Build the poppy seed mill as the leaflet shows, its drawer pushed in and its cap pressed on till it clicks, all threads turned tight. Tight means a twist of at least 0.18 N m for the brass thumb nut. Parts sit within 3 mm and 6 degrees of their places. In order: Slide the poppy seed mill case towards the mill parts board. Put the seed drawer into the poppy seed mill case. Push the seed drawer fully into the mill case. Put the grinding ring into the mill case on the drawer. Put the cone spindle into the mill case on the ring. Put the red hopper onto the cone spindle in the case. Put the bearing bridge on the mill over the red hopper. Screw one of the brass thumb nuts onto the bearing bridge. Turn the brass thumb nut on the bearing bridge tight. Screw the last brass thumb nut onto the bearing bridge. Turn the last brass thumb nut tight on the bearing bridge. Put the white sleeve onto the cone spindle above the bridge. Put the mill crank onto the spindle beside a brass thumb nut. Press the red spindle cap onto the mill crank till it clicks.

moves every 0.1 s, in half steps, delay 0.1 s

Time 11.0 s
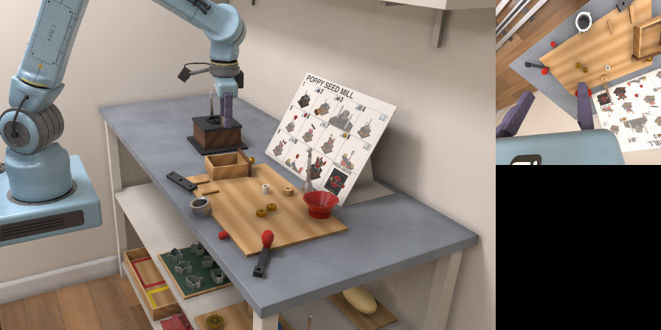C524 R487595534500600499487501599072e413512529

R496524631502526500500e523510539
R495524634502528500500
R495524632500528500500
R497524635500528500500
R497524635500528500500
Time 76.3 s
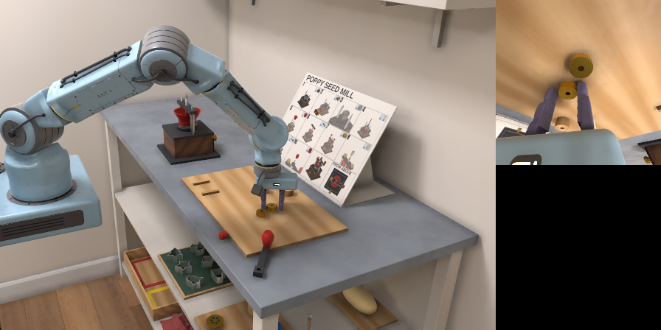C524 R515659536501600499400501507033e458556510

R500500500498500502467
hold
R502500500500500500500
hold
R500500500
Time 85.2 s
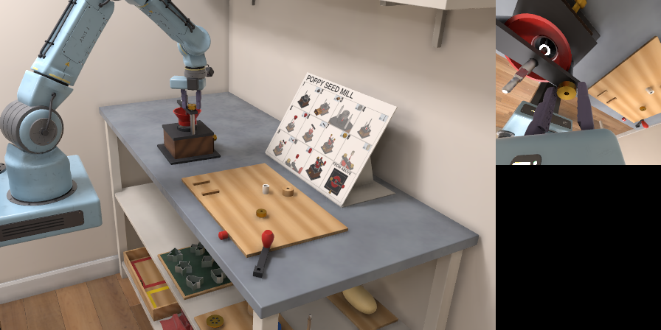C524 R462620627502600500600498493034e415523578

R496500513500392500500
R492498513500392500500e528506480
R491500511498394500500
R489500507498392500500
R485500506498390502500
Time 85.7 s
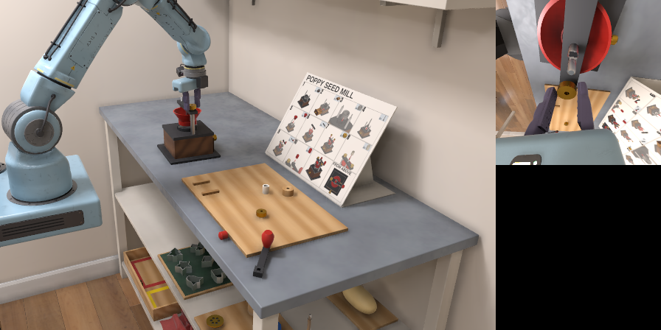C524 R461620630502600500559499581034e422525574

R486500504498392502500
R486502500500394500500
R485502496500392500500
R485500494498390500500e523504475
R489500493498390502500
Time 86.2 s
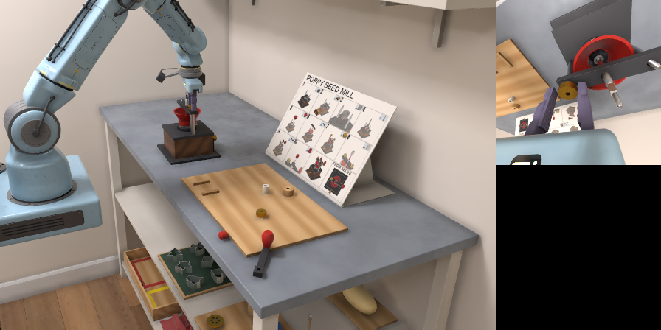C524 R457620631501600500461500592034e426526569

R491500489500392502500
R492500487500394500500
R494500487500392500500
R498500486500390500500
R500500486498394500500
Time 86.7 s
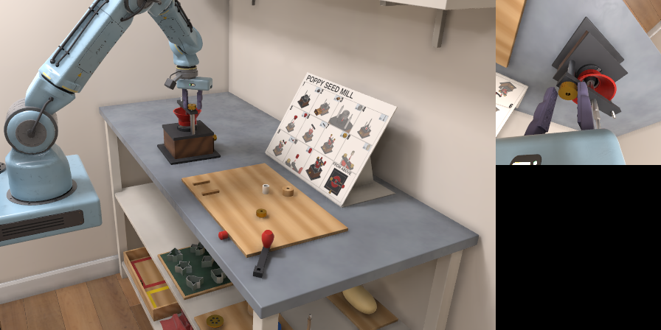C524 R455620628501600499401501513034e432527563

R502500488498396500500
R507500489500398502500e527516472
R509500489500398502500e529518472
R511500491500400500500e525516477
R509500495500410500500
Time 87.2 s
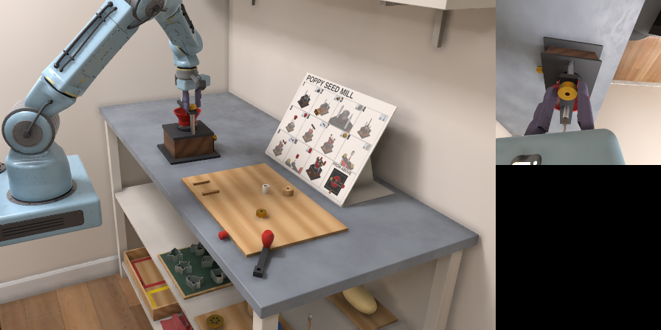C524 R456620624502600498436500424033e438531556

R510500497500428500500
R506500501500466500500
R503500506500490500467
hold
hold
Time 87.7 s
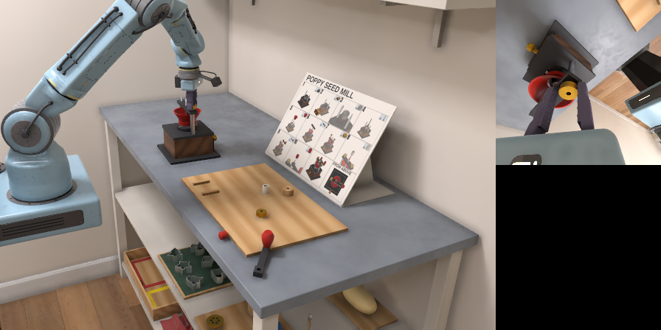C524 R458620624503600499481499402033e442533554

R500500500500502500500
hold
R500500500
hold
hold
R496500501500536500500
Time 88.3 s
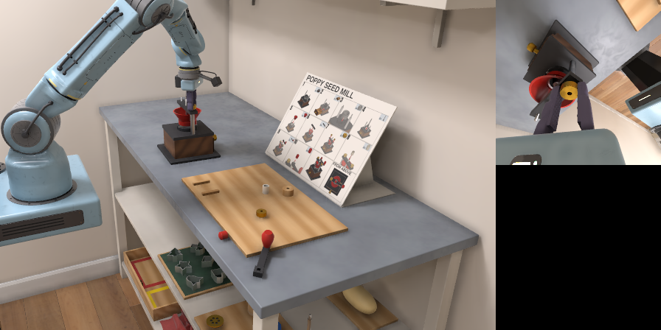C524 R458620624503600499481499402024e442533554

R494500503500574500500
R493502505500594500500e467478526
R493502507500602500500
R495502509500606500500
R497502510500602498500
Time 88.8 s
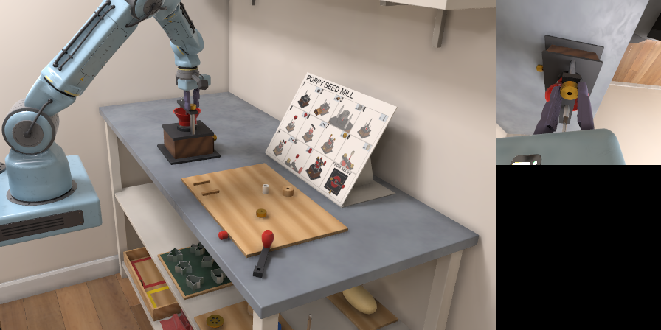C524 R456620625501600498424500435024e436529558

R499502510500606498500
R502502512500608498500
R503502512500608498500
R507502511500610498500
R509502509500610498500e484496520
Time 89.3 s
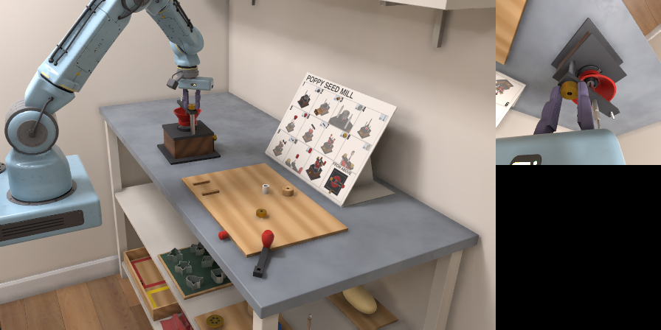C524 R456620628500600499404500529024e429526565

R511502507500608498500
R513502504500610498500
R515502504500610498500
R514502500500612498500
R514502498500610498500
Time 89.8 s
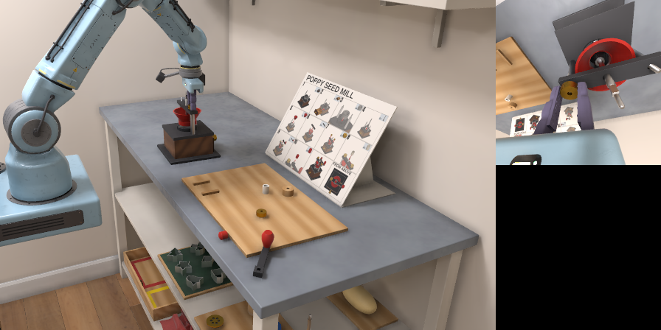C524 R458620630500600500477500597024e424525571

R514502496500610498500
R513502494500608498500e482498516
R511502491500608498500e482496514
R511502489500610498500e478496517
R509502489499610496500e476496517
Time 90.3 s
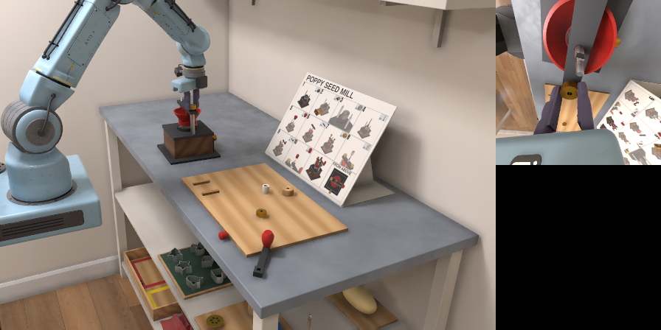C524 R461620629500600500572499570024e418524576

R506502487499610496500
R504502487502610498500
R502502488501608496500
R498502488499602496500
R499502490500590498500
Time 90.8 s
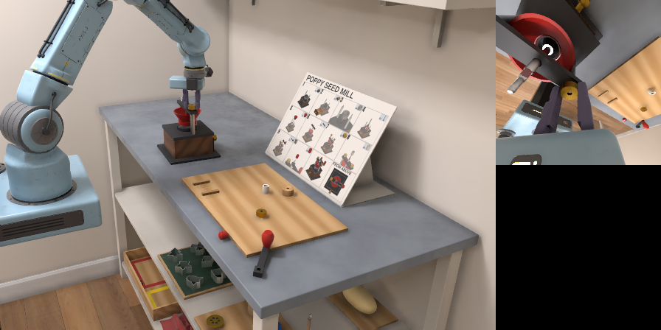C524 R461620627502600500596499473024e412523581

R499502494500558498500
hold
R502502498500504498500
hold
R502502500498500498510
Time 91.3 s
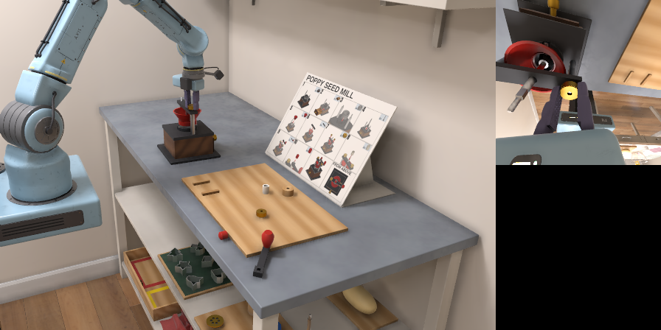C524 R461620625502600500575499434024e408523584

R502502500498500498509
hold
hold
R500500500500498500500
R504500498500494500500
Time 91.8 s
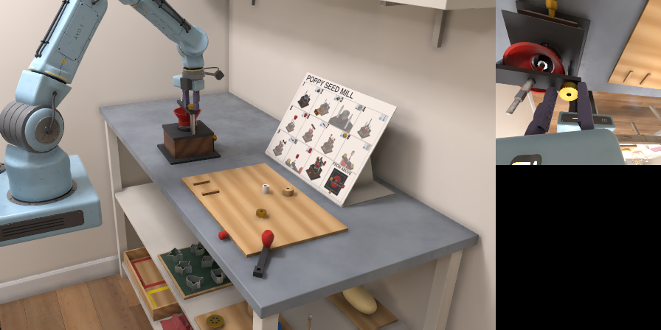C524 R461621625503600499575498433033e408523584

R506500497500486500500
R506500501500462500500
R505500505500434500500
R503500510500410500500
R504500514498398502500e532504480
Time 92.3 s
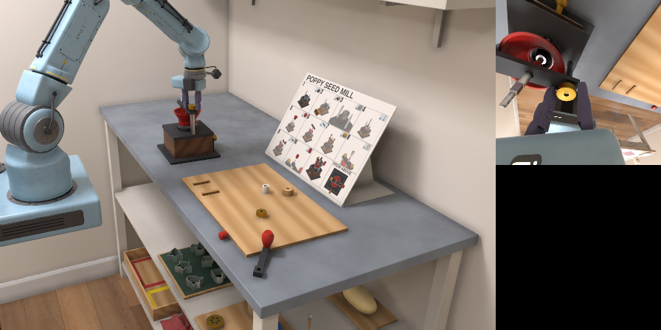C524 R462621626503600500591497458034e410523582

R502500516498394502500
R500500514498390500500
R494500513500390500500
R492500513500394502500
R491500509498394502500
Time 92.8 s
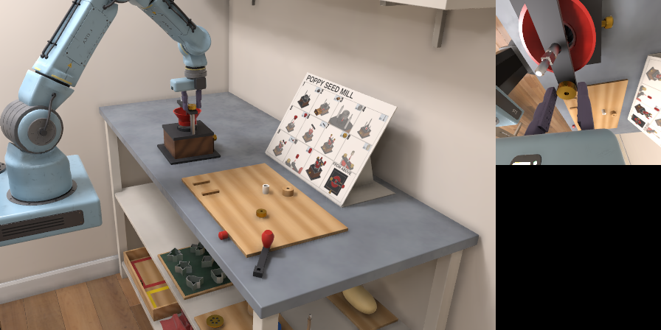C524 R462620629502600501584498555033e417524578

R487500508498392500500
R485500506500392500500
R486502502500392500500e523504477
R486500498498392500500
R485500496498392500500
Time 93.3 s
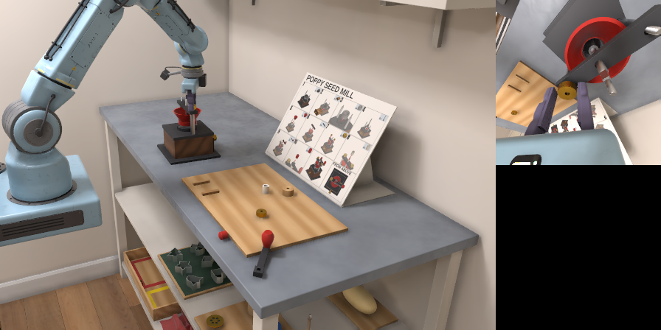C524 R459621631501600500497500600033e423525573

R485500496498392502500
R489500491498390502500
R493500489500392500500
R492500487500392500500
R496500486500390502500
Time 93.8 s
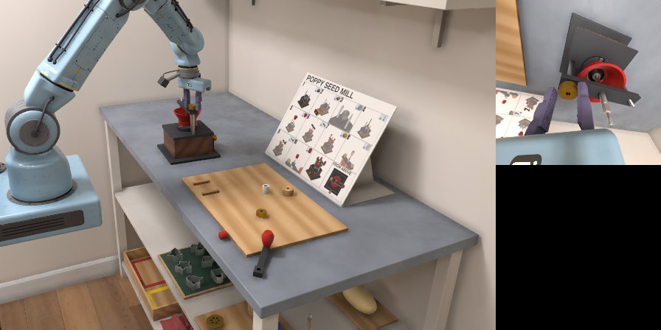C524 R456621629501600499413501549033e428526567

R498500486500390502500e526510470
R500500486500392500500e526510470
R504500487500394500500e523510473
R507500489498394500500e525512475
R511500489498396500500
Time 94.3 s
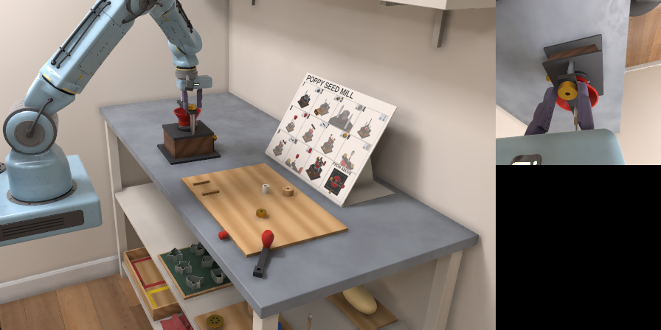C524 R455621625501600498413500450033e434528560

R511500491500400502500
R509500495500410502500
R508500499500442500500
R504500503500474500467
R503500506
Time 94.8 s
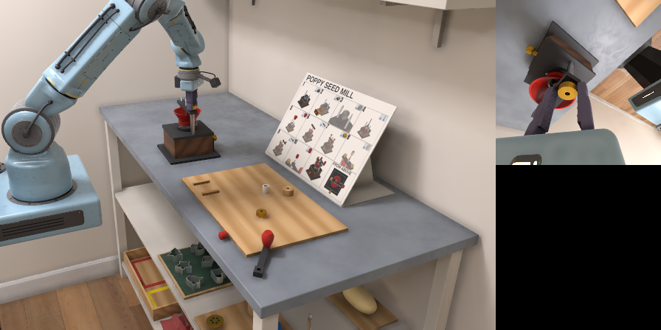C524 R458621624502600498478499402033e440531555

hold
hold
hold
hold
hold
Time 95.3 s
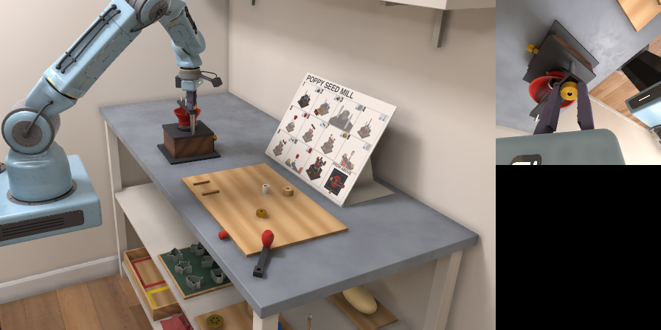C524 R458621624502600498481499402024e440532555

hold
R496500501500538500500
R492500503500576500500
R493500505500592500500
R493500507500598498500e480488519
R495500509500602498500
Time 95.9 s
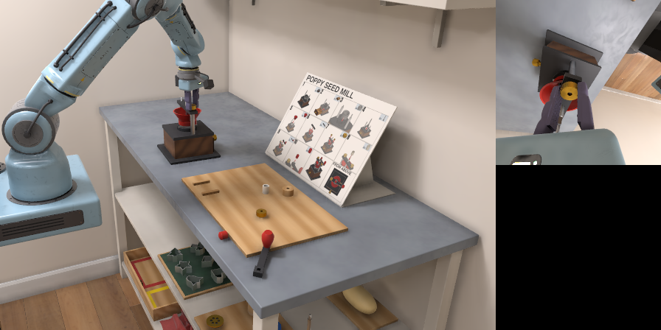C524 R457621625501600498439499421024e437530558

R495500511500606498500
R500500512500606498500
R502502512500608498500
R503502512502608498500
R507502511502612498500e481496523
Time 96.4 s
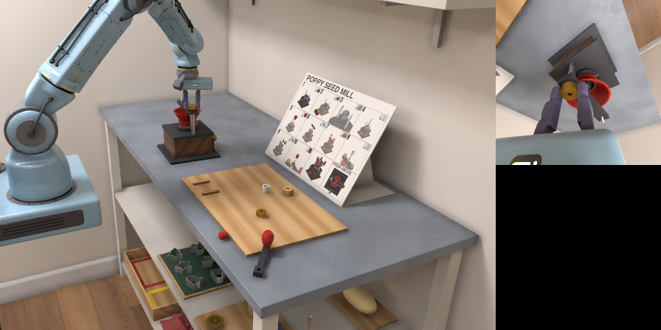C524 R455621627500600498400500508024e431527564

R509502511500610498500e483498522
R511502509500610498500e483496524
R513502506500608498500e481496523
R515502504500610498500e481496523
R516502500500608498500e480496521
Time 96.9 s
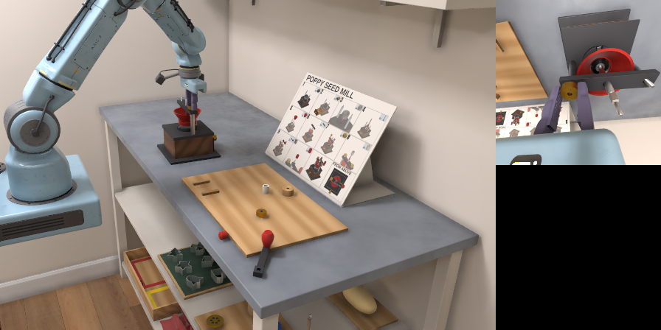C524 R457621630500600500458500591024e425525570

R516502498500610498500e480496521
R516502496500608498500
R515502494500610498500
R513502490500608498500
R511502489500612498500
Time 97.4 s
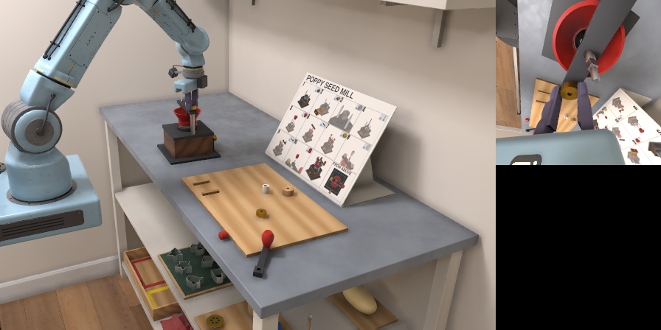C524 R460621630500600501556499583024e420524575

R508502487500608498500
R506502487499610496500
R504502485499610496500e476496515
R502502486499610496500
R500502488500600498500
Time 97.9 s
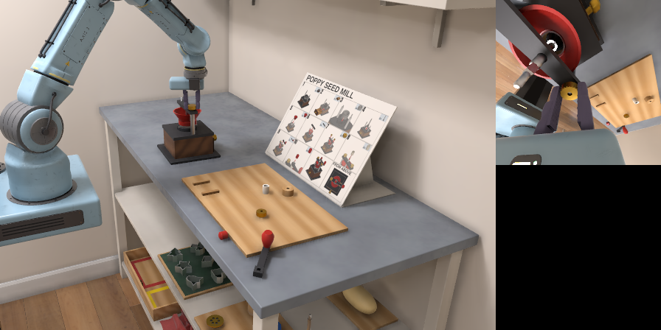C524 R461621627501600500600499493024e413524580

R498500488499590496500
R499500492499558496500
R501500496500522498500
hold
R502500498
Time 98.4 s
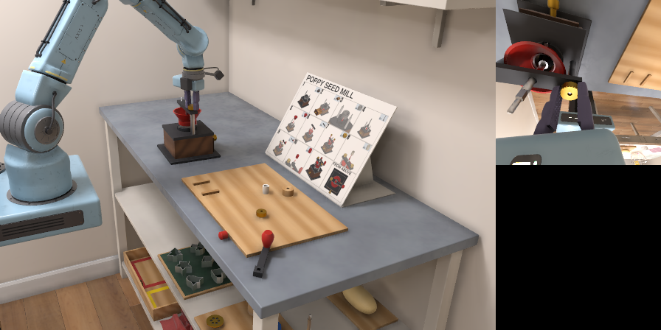C524 R461621625502600500575498434024e408523584

R502500498500500498510
R502500498500498498509
hold
hold
hold
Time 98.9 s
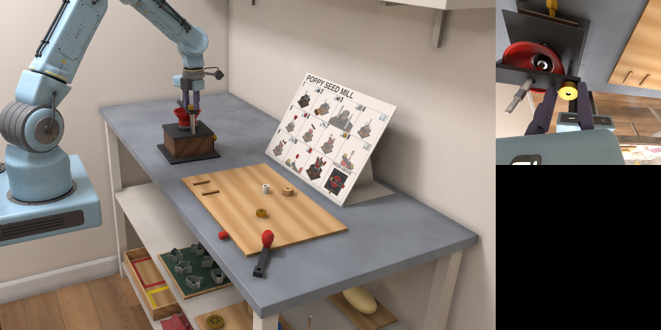C524 R461621625503600500575498434033e408523584

R502502498500496500500
R506502497500488500500
R508500501498460500500
R507500507498428500500
R503500512498406502500
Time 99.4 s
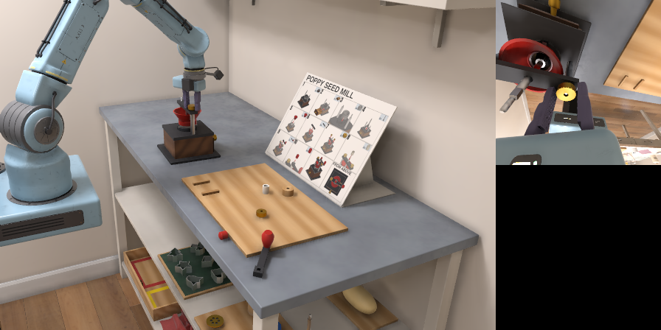C524 R462621625503600499584497446033e409523583

R502500514500394502500
R500500516500388502500e531504478
R496500515498388500500e531506478
R494500513498388500500e526506481
R492500513500386502500
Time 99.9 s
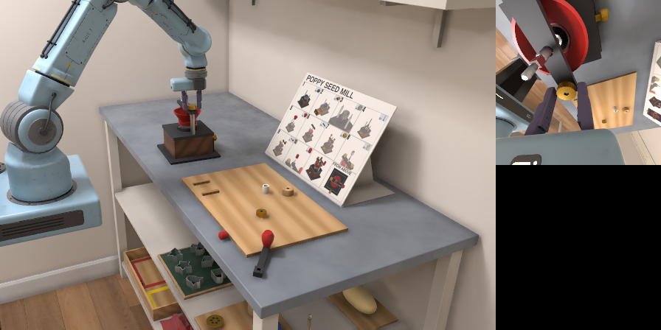C524 R462621629502600500591498540033e417524578

R489500509500386502500
R487500506498386500500
R484500504498386500500
R484502502498388502500
R486502498500388502500
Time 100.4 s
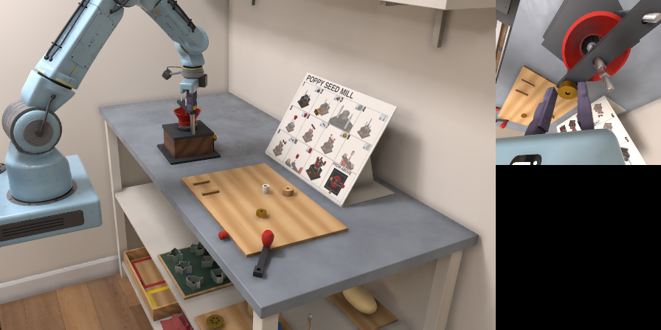C524 R459621631501600500507500600033e423525573

R485500496500386500500
R487498492500386500500e521502473
R489500489498386500500e525504471
R494500487498390500500
R494500487500392500500
